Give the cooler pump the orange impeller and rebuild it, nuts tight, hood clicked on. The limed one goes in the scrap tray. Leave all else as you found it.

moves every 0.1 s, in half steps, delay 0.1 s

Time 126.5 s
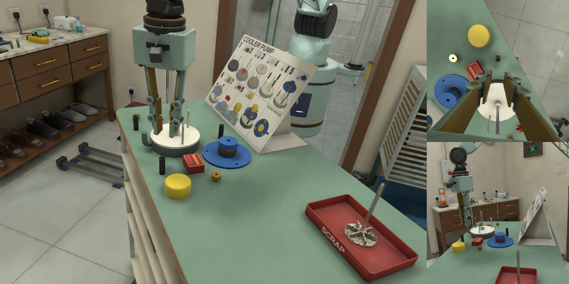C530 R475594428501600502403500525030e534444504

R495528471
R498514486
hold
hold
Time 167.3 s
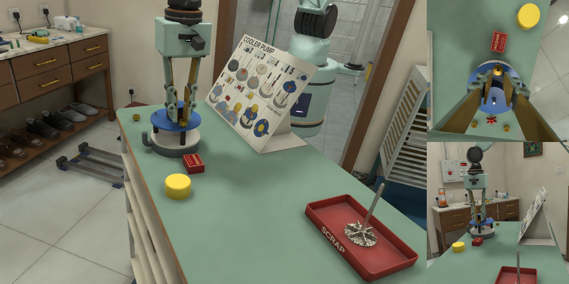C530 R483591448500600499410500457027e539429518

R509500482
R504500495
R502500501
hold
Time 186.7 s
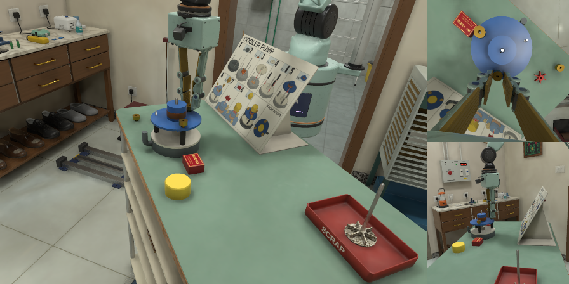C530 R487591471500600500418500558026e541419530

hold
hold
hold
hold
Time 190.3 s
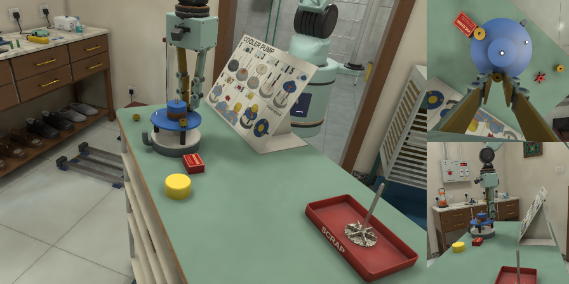C530 R487591471501600501418500557028e541420529

R500498500499432502500
R500500500500436500500
R500502500500460500500
R500500500
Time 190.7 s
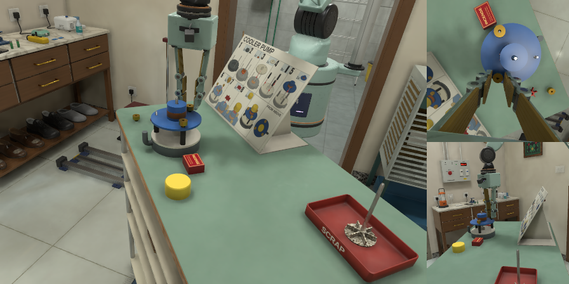C530 R488591471500600500401500515029e541419529

hold
R500500500500502500470
R500500500
R500500500500500500500
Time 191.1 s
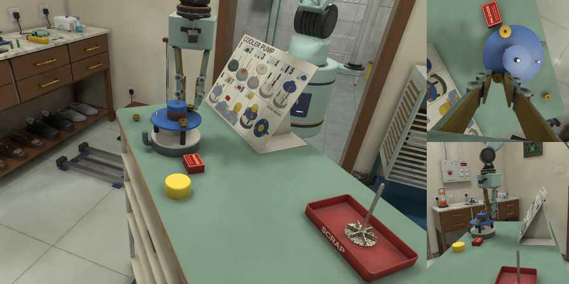C530 R488591471500600500400500509029e541419530

hold
hold
hold
hold
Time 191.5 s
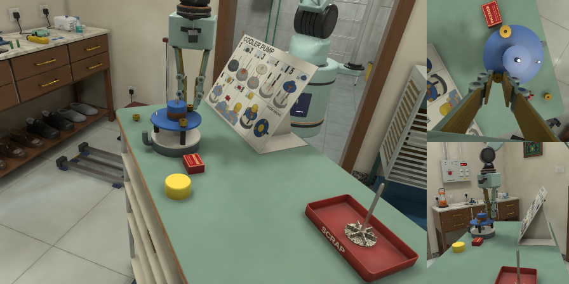C530 R488591471500600500400500509023e541419530

hold
R500500500500534500500
R500500500500570500500
R500500500500584500500
R500500500500584500500
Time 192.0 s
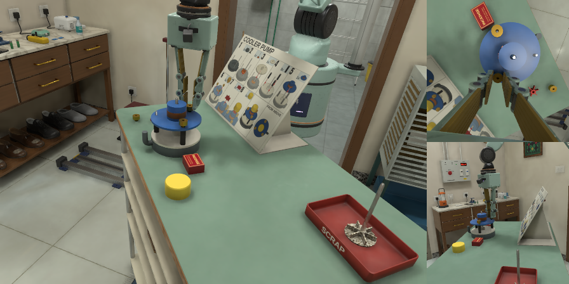C530 R488591471500600500406500533023e541419530

R500500500500584500500
R500500500500584500500
R500500500500584500500
R500500500500584500500
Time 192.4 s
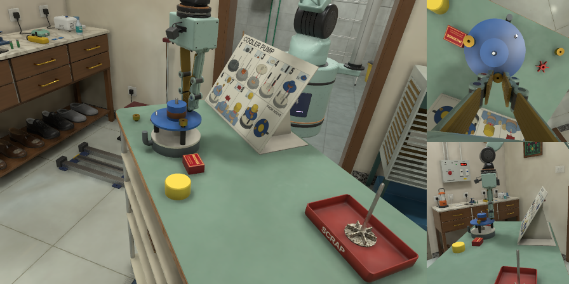C530 R488591471500600500443500582022e541419530

R500500500500564500500
R501500498498530499510
hold
R500500500500504500500
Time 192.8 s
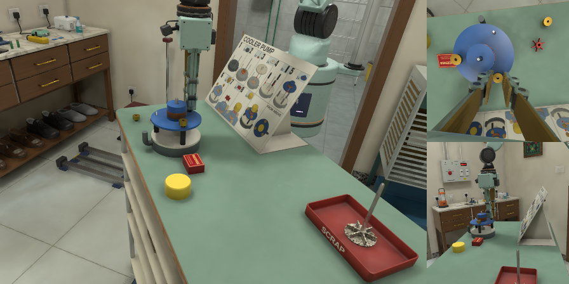C530 R488591471500600500482500598023e541419530

R500500500
hold
hold
R500482500
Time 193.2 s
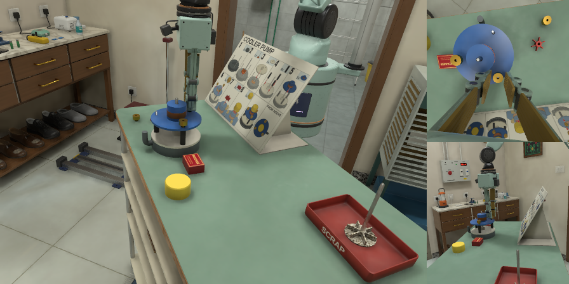C530 R488591471500600500483500599032e541419530

R500462500500500500504
R499434502500498500500
R493422502
R481436511500498500500
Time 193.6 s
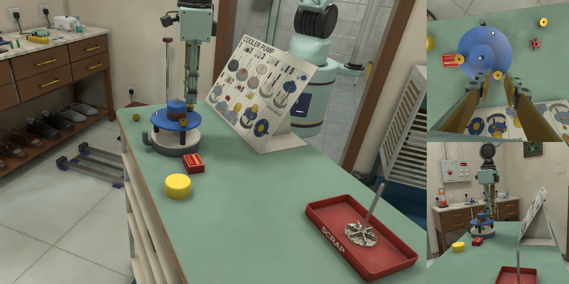C530 R487581471500600500483500598036e546414535

R464470520501496498500
R442514529501496498500
R429546536501496498500
R424562540500496500500
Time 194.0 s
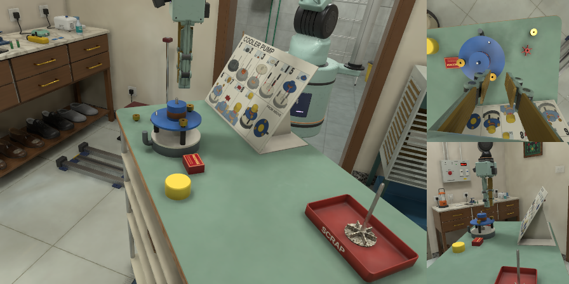C530 R480576475500600500480500598036e543414538

R421564540
R423562542500496503500
R422564543500496503500
R423562542500496503500
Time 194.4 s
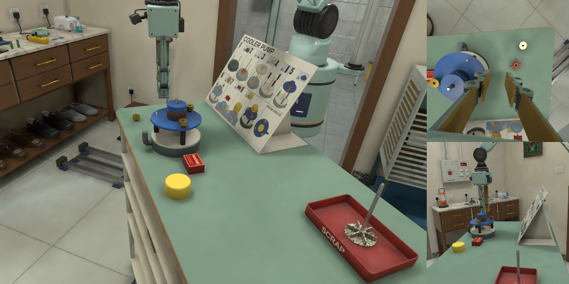C530 R462591484502600500477500597036e525425538

R423562542
R426562537499496504500
R436556534
R456544524501496506500
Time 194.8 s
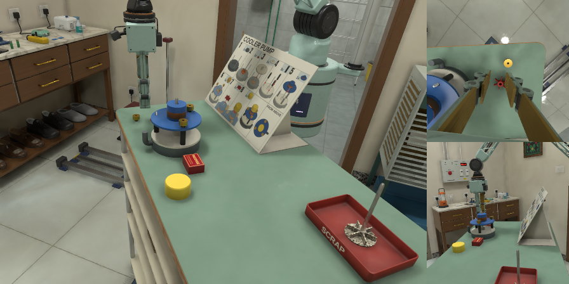C530 R446604492502600500475501597036e511436539

R475530513501496506500
R492516504
hold
hold
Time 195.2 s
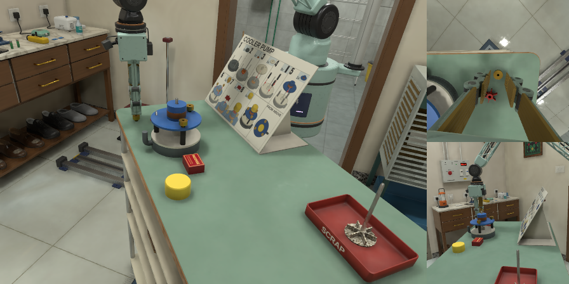C530 R441609495501600500473501596036e508438539

hold
R500506500
R500514500
R500524500
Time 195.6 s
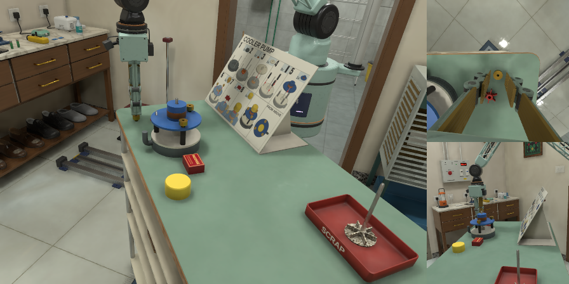C530 R441609495500600500473500596036e508438539

R500528500
R500524500
R500516500
R500506500500500500500
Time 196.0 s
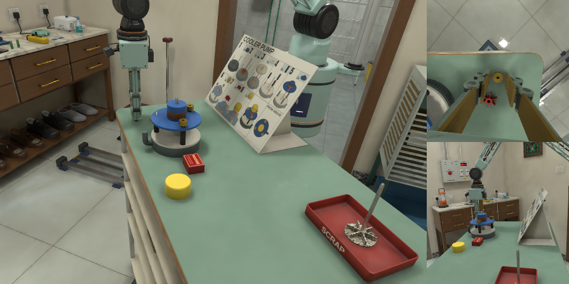C530 R441615495500600500473500596036e506442537

hold
R500498500500500500463
hold
R500500500
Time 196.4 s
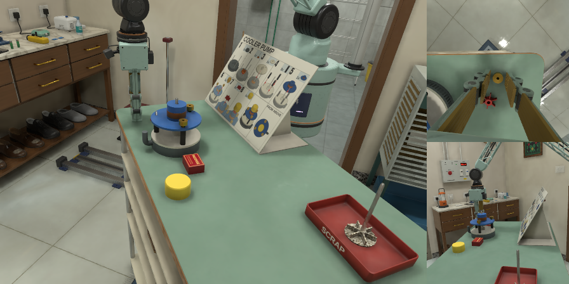C530 R441616495500600500473500596036e506442537

hold
hold
hold
hold
